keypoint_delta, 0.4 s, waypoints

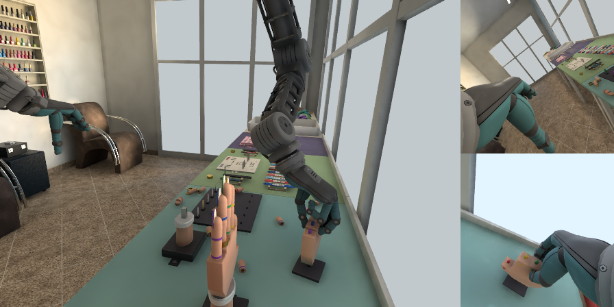R 192 312 524, 0 100 -1, 88 0 -48, 19, tips 15 29 124, 23 63 126, 7 63 125, -10 42 57. L -433 178 728, 6 94 33, -17 34 -93, 96, tips 15 12 123, 21 -106 124, 4 -106 125, -13 -107 122. Camera 425, 1 28 96, 100 -2 0

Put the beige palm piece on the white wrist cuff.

R421441518513499492488499510t504533486i498481493m499484493r500501498 L500500500499500500500500500
